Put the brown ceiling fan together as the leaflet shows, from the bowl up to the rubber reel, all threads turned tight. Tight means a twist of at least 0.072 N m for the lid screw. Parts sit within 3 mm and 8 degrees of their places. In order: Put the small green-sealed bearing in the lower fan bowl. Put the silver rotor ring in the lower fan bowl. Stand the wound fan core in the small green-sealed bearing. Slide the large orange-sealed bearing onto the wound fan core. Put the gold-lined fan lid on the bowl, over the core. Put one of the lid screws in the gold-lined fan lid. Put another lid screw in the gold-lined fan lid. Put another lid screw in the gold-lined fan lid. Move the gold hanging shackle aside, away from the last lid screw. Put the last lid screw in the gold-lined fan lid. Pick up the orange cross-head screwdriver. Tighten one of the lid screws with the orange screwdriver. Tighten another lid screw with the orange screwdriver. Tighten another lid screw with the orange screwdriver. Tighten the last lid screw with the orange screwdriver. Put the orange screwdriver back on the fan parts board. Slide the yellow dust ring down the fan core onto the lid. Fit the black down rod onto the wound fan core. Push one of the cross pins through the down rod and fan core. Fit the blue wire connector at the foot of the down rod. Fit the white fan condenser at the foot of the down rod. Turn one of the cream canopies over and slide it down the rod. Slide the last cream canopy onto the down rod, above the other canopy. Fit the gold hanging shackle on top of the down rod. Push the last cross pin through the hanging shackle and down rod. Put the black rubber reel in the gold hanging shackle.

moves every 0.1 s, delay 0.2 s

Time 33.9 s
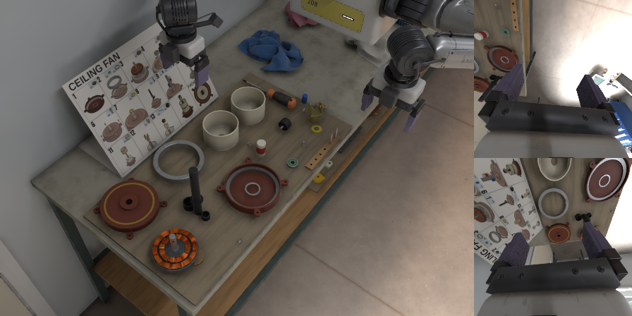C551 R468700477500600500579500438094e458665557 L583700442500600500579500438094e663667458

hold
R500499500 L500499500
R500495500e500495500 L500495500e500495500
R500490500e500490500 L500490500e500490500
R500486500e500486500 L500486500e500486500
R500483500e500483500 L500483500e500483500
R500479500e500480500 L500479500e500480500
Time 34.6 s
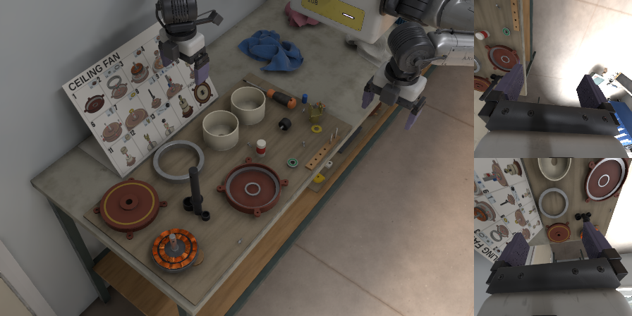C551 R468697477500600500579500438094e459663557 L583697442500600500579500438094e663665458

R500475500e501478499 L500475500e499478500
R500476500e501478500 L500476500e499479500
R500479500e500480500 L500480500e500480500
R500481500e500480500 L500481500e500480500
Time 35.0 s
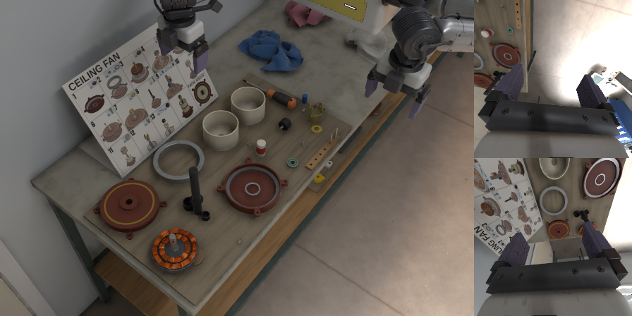C551 R468688477500600500579500438094e459654557 L583688442500600500579500438094e662656458

R500481500e500480500 L500480500e500480500
R500481500e500481500 L500481500e500481500
R500482500e500482500 L500482500e500481500
R500482500e500482500 L500482500e500482500
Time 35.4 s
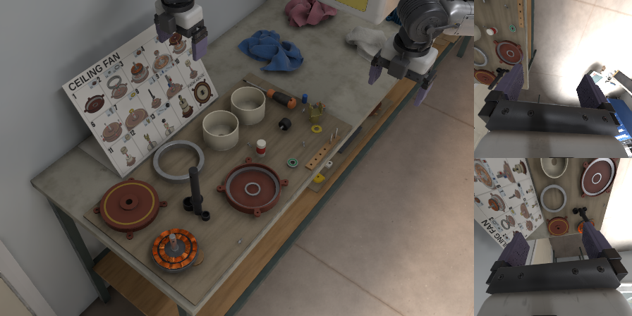C551 R468679477500600500579500438094e459645557 L583679442500600500579500438094e662647458

R500482500e500482500 L500482500e500482500
R500482500e500482500 L500482500e500482500
R500482500e500482500 L500482500e500482500
R500481500e500481500 L500481500e500482500
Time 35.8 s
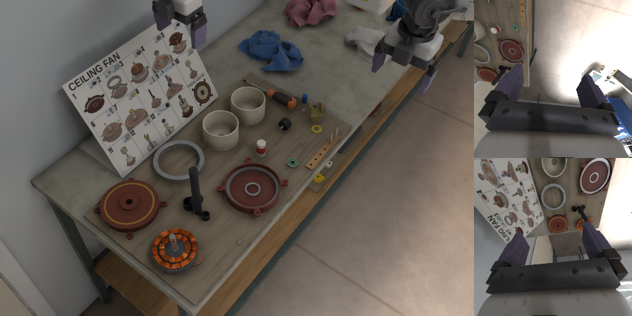C551 R468672477500600500579500438094e459637557 L583671442500600500579500438094e662639458

R500481500e500481500 L500481500e500481500
R500482500e500481500 L500482500e500481500
R500482500e500482500 L500482500e500482500
R500482500e500482500 L500482500e500482500
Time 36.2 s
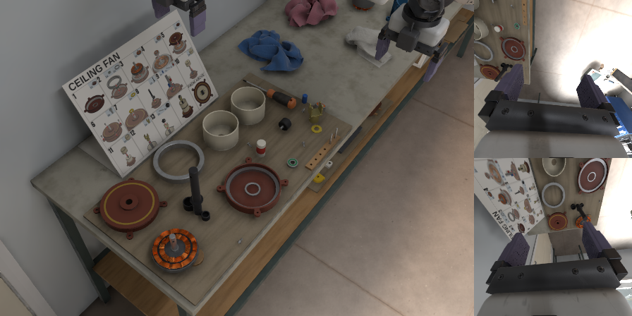C551 R468662477500600500579500438094e459629557 L583662442500600500579500438094e662631458

R500483500e500482500 L500483500e500482500
R500482500e500482500 L500482500e500482500
R500482500e500483500 L500482500e500482500
R500482500e500483500 L500482500e500482500
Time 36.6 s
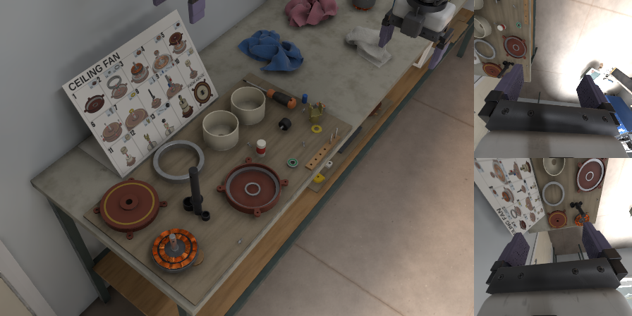C551 R468654477500600500579500438094e459621557 L583654442500600500579500438094e662623458

R500482500e500482500 L500482500e500482500
R500481500e500481500 L500482500e500482500
R500482500e500482500 L500482500e500482500
R500483500e500482500 L500482500e500482500
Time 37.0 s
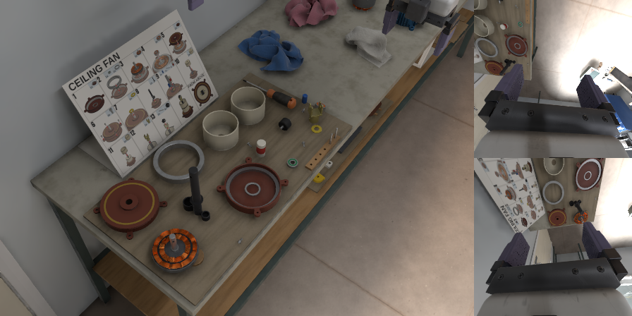C551 R468646477500600500579500438094e459613557 L583646442500600500579500438094e662615458

R500483500e500482500 L500483500e500482500
R500483500e499483500 L500484500e500483499
R500487500e498484500 L500487500e501483499
R500492500e499488500 L500492500e501488500
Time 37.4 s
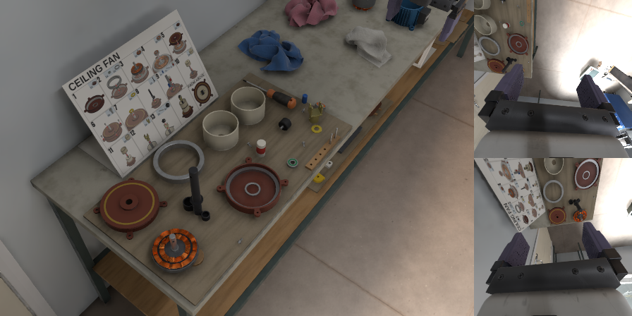C551 R468638477500600500579500438094e459605557 L583638442500600500579500438094e662607458

L500496500
R500499500
hold
hold
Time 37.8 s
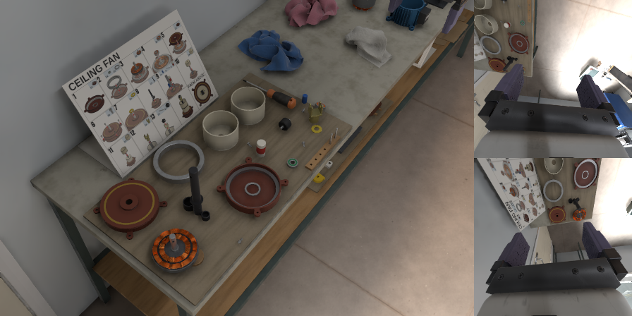C551 R468635477500600500579500438094e458600557 L583635442500600500579500438094e663602458

L500500500
hold
R500500500
R500503500
R501507500501500500500
R502512500501499500500
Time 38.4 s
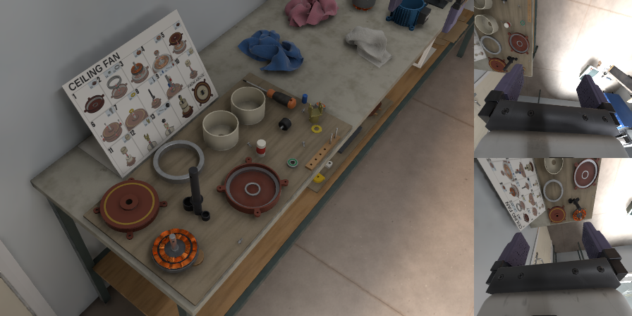C551 R468635476500600500579500438094e459600557 L583634442500600500579500438094e663602458

R503516499502499501500e499512495
R504521499502499501500e498516495
R506525499502498501500e498517496
R506528500503498501500e499519495
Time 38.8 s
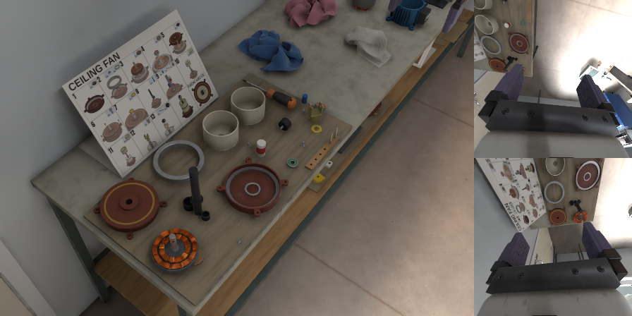C551 R469641476499600502579502439094e458603556 L583634442500600500579500438094e663602458

R508532500503498500500e499523495
R510536501503497500500e499526494
R511539502503497501500e499528496
R513541503502497501500e499530497
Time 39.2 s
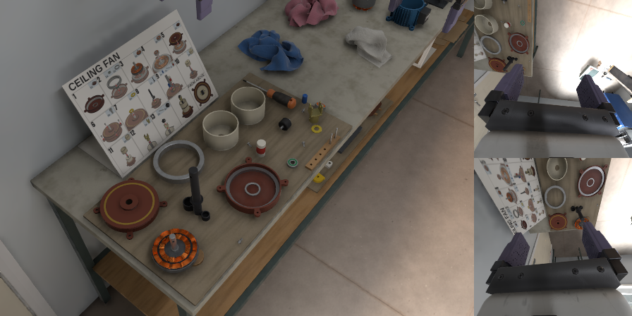C551 R473654476498600506581505442094e457612554 L583634442500600500579500438094e663602458

R516544504502497500500e500535496
R517546505502497500500e502536496
R520548507502496500500e503539498
R522549509502496500500e505543499
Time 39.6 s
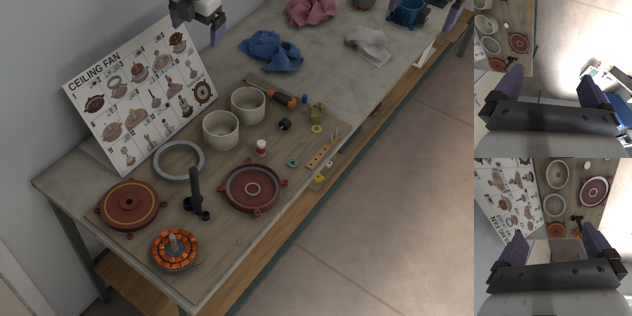C551 R478670477497599510584508446094e457626552 L583634442500600500579500438094e663602458

R524548511501497500500e506544502
R527549512501497499500e508545504
R529549514500497498500e510546505
R532548516499497498500e511547509
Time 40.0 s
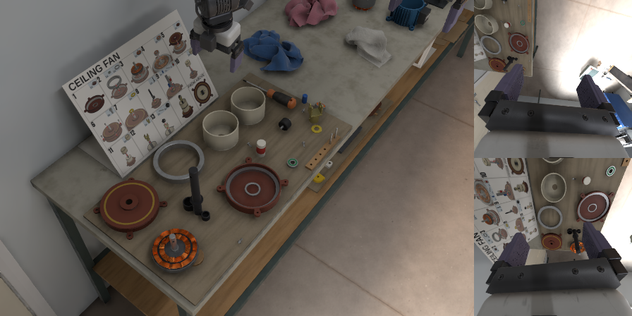C551 R489695482496599512587509451094e459644552 L583634442500600500579500438094e663602458

R534546518499497498500e514548511
R536544519498498498500e517549514
R537541521498499497500e519548517
R538539522497500496500e520546520
